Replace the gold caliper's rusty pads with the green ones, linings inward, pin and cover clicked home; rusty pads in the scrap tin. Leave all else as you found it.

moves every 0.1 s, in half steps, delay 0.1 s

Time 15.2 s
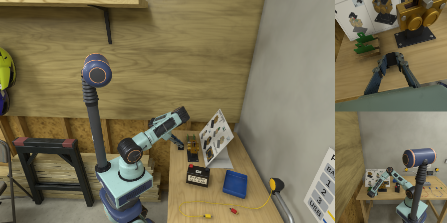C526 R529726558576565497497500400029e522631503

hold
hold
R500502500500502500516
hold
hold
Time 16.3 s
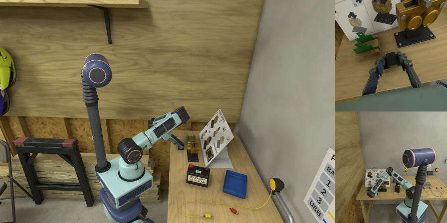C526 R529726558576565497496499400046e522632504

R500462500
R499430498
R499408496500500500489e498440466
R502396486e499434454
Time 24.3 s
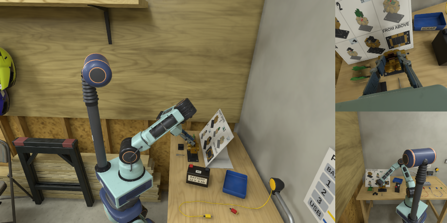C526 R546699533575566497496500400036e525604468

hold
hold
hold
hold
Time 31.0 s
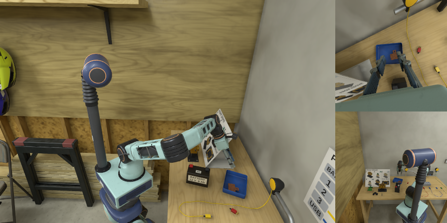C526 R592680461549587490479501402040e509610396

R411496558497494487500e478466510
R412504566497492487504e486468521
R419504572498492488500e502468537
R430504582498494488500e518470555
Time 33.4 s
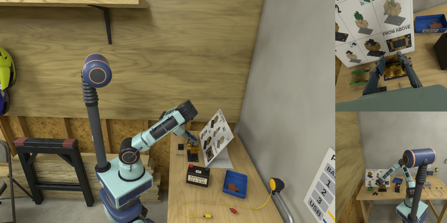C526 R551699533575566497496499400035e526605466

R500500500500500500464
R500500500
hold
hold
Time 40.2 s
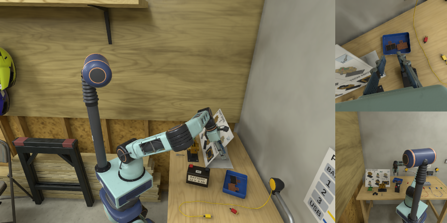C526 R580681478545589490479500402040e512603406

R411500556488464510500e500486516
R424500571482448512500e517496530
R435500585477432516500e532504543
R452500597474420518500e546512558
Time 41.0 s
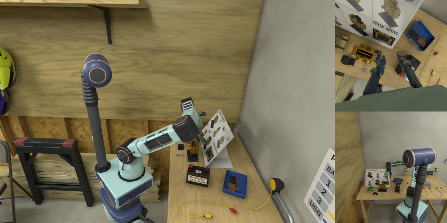C526 R556680512532595498570475433040e526607429

R484500605473404514540e542536597
R484498602477404513500e534536593
R486498604482402512500e526538590
R486498604486400511500e519540587
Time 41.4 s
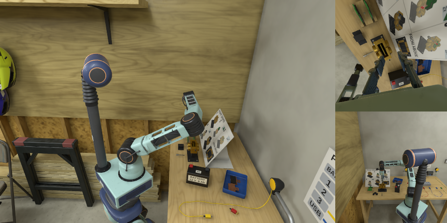C526 R552680535521598498598479501059e534615451

R486500604489400512500e512540588
R486500601492402512500e503538590
R486500601493404511500e494536595
R486506601493402511500e486538604
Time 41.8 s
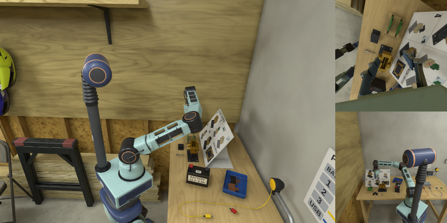C526 R549680557511599502572491569080e535623472

R485520599493404511500
R487548582493420508500
R492572563497438505500
R497590538500462503500
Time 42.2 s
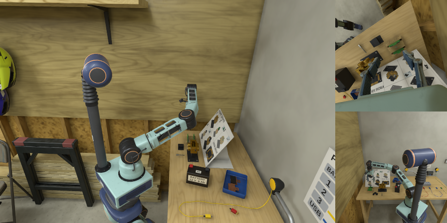C526 R546685575502600500522499598080e531630489

R501592514500484500500
R503576503
R501550502
R500524500
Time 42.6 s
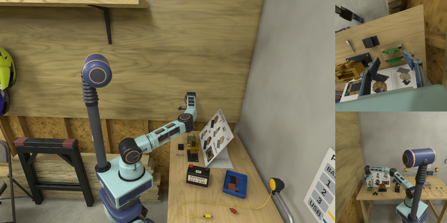C526 R546704580500600499504501600080e531641494

hold
hold
hold
hold
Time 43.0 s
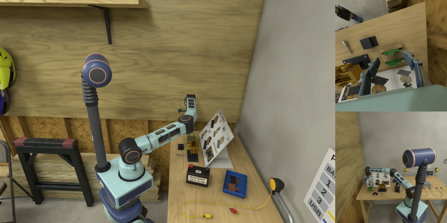C526 R546706580500600500504500600080e531641494

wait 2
R500508500500500500460
R500520500500500500460
R500530500500500500460
R500532503501500502469
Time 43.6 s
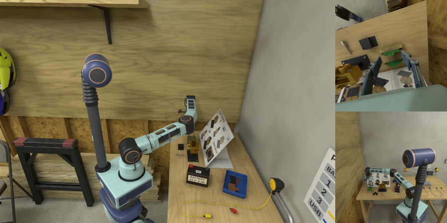C526 R546710580500600500504500600056e532642493

R498530501
R500524500e504520502
R500512500
hold
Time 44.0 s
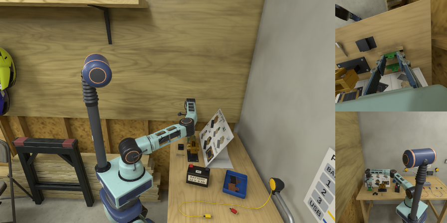C526 R545715580499600500504500600038e532646493

hold
R500500500498500501462
hold
hold
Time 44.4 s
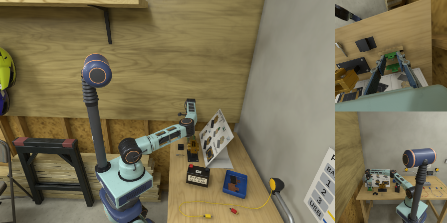C526 R546715581499600500504500600030e532646494

hold
hold
hold
hold
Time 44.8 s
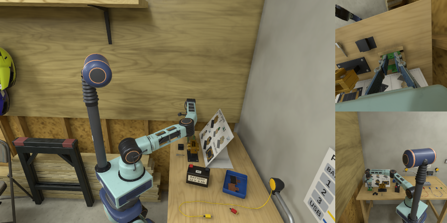C526 R546715581499600500504500600021e532646494

hold
R500482500
R500462500
R500434500
R499412498
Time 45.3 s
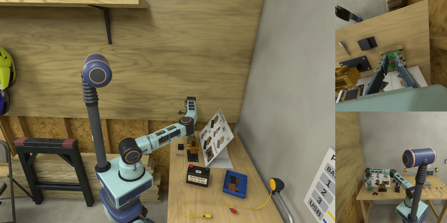C526 R546707581499600500504500600021e531642494

R501398494500510500500
R500400487500524500500
R504420476500544500500
R505440465500564500500
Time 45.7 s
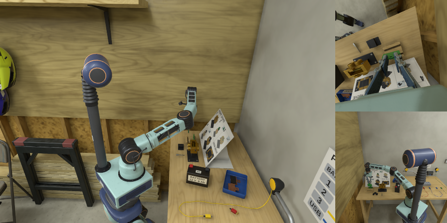C526 R546688579499600500516500599021e529634494

R507460454498584501500e515476458
R507478448498596501500e518484449
R510492446498602501500
R510498446498602501500
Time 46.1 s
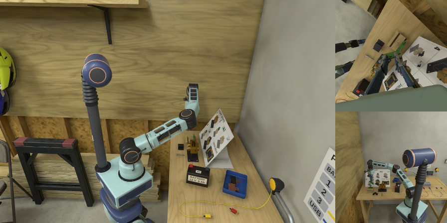C526 R548681567499600500579500561021e533626482

R509500447498602501500
R507502445498604501500
R507500445498604501500e507480441
R509500444500604500500e505480445
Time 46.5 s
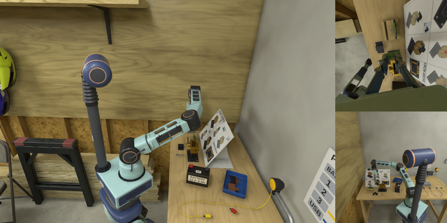C526 R549681555499600500599501489021e535621469

R510500446498604501500e500476446
R509500447498602501500e496472450
R509500447498604501500e491468451
R507502445500602500500e487468452
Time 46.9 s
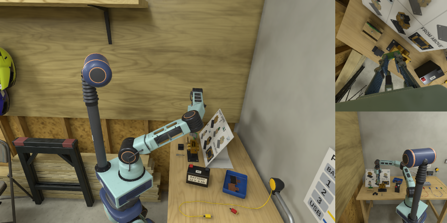C526 R551682543499600500563500422021e534615457

R507500448500596500500e484468454
R507500454498588501500e484470461
R507500467498566501500e487476474
R504500479500540500500e490484485
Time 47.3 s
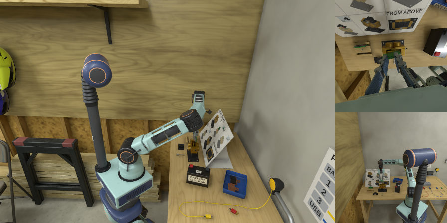C526 R553682534499600500505500400021e531609449

R501498489500520500500e495494494
hold
hold
hold
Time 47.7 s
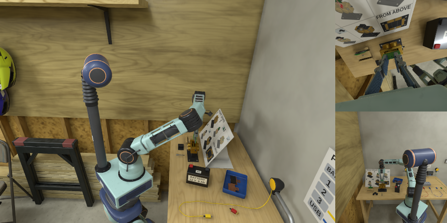C526 R553682532499600500496500400021e530608448

R500500500
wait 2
R498512501499500498500
R498522501
R498528501
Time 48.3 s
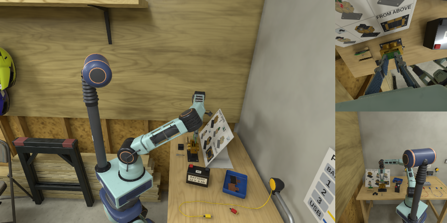C526 R553684532500600499496499400021e530609448

R500528500
R502526499
R504522499
R504520499
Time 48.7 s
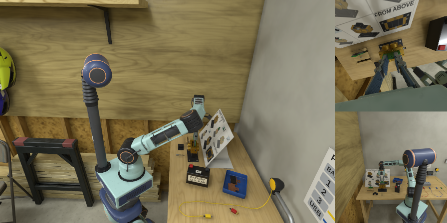C526 R553690532500600499496499400021e532611448

R503522500
R503526500
R503532500
R500532500500500497500
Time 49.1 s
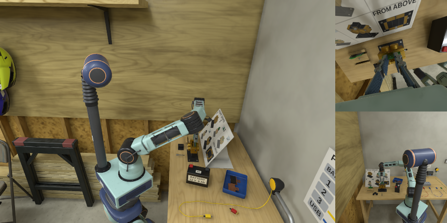C526 R553694533500600499496499400021e532612448

R500528500
R502516499e507512499
hold
hold
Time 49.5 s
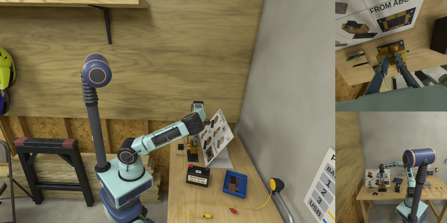C526 R553699532501600499496499400021e534614448

hold
R503506500500500500519
hold
hold
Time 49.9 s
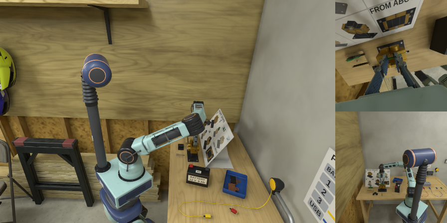C526 R553700533501600499496499400030e534615448

hold
hold
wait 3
R498484501
R498466501500500500540
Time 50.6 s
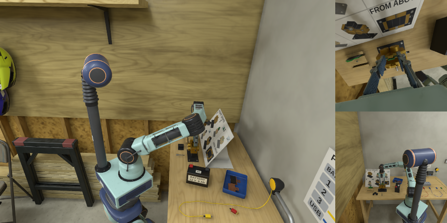C526 R553700532501600499496499400040e534615448

R500444510501500494500
R501432527499500486500
R502448560498500468500
R503474590497500451500e466460586
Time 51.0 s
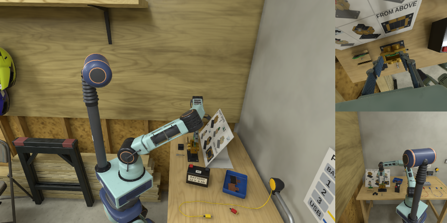C526 R554688537509600499496499400070e529606454

R504488604498500443500e463470604
R504492607499500442500e459482615
R504496607498500440500e457496622
R504502607500498439500e455514626
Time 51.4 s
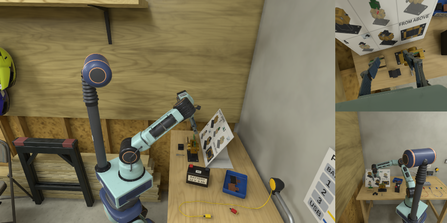C526 R555685558547588497495499400080e521603479

R502524598499498444500e461538621
R502550583500498452500
R503576559501500466500
R502588532501498482500
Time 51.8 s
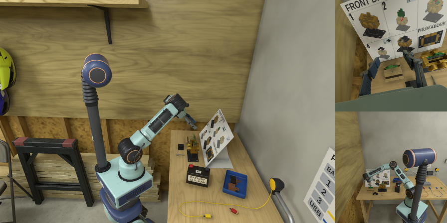C526 R555692578576565496496499400080e514614502

R502574512501498492500
R501552502
R500526500
R500510497
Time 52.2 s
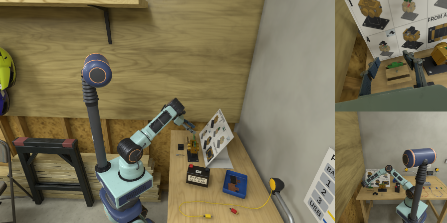C526 R556706580580560497496500400080e514620507

hold
R500500500
hold
hold
hold
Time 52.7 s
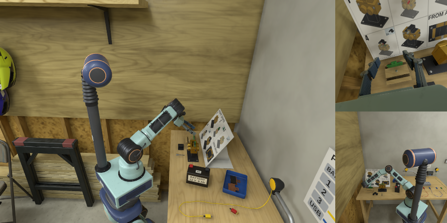C526 R556706580580560497496500400080e514620507

R502510499500500500460
R502520499500500500460
R502530499500500503460
R502532499
R503532497
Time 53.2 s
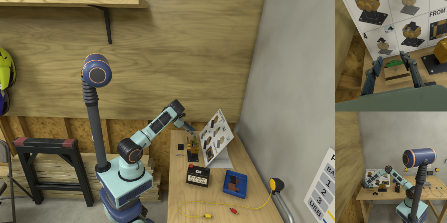C526 R556710580579561497496500400055e514622508

R503524500
R500512500
hold
R500500500
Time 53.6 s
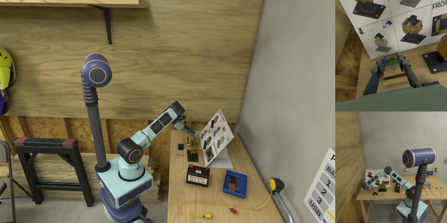C526 R556715580579561497496500400038e515625509

R500500500498500501462
hold
R500500500500500500500
hold
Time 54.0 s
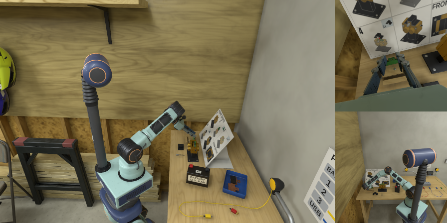C526 R556715580579561496496499400023e515625509

hold
hold
hold
hold
R500484500
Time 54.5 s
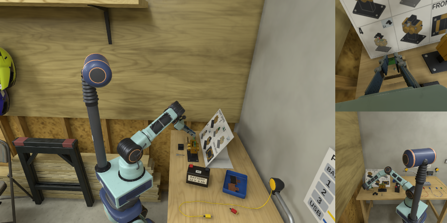C526 R556715580579561496496499400021e515625509

R500464500
R500434500e499466480
R499410498e497456474
R497400490
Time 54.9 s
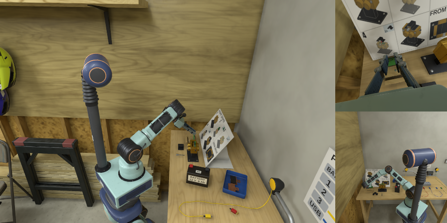C526 R556705580579561497496499400021e515618505

R494402479
R492412455
R487432433
R482458414
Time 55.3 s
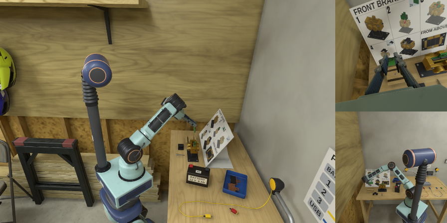C526 R555687575579562497497499400021e513608498

R481484403
R481498400499502498500e495454433
R480504398e492458432
R480504398e484458436
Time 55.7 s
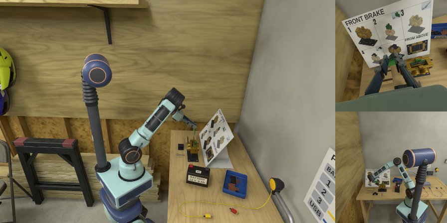C526 R551681552580561498497500400021e510592478

R482504407e479460442
R485504427e481470457
R490504452
R495504478
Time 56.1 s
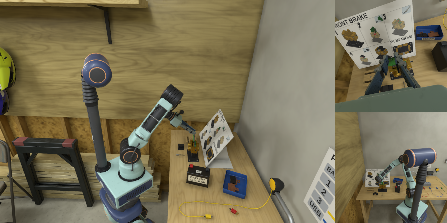C526 R547682534579561497497500400021e506585468

R499502493
hold
hold
hold
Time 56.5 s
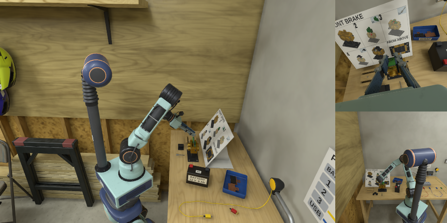C526 R547682533579561497496499400021e506585467

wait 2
R500510500
R502522499
R502528499
R500526500
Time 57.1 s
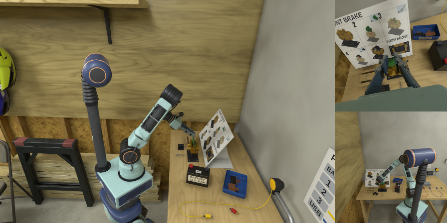C526 R547685532579561496496499400021e508587469

R497524500
R496520501500500503500
R496520501
R499522498500500500500
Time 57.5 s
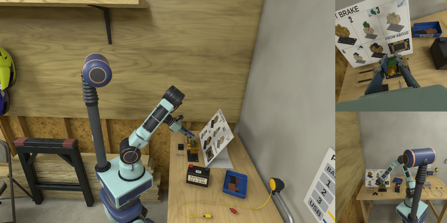C526 R546690533579561497496499400021e510589471

R500526500
R500530500
R502532499e521526514
R500528500
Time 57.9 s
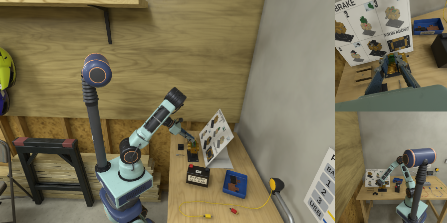C526 R546697532579561496496499400021e514594475

R500516500
R500504500
hold
hold
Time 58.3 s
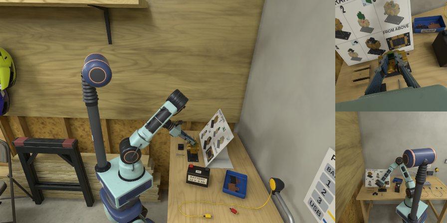C526 R546699532579561497496499400021e515595476

R500502500500500500519
hold
hold
R500500500
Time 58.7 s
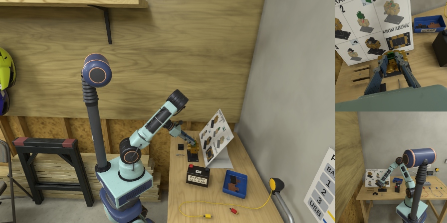C526 R546700532579561497496499400033e515595476

hold
hold
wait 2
R500486500
R497470500500500500509
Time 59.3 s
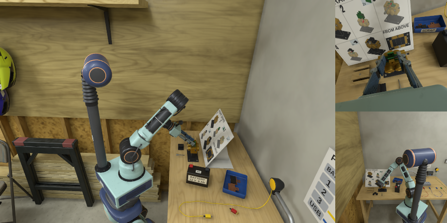C526 R546699532579561497496499400040e514595475

R486454501500500503500
R470452501501500504500
R440472502500500510500
R416500503500500513500e485492507
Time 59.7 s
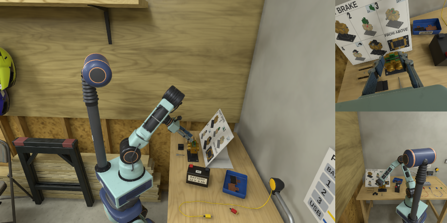C526 R542690532577563497496500400049e509589472

R408524507500500513500
R415544506500500513500
R436566503500502510500
R460584501501502507500e529552559
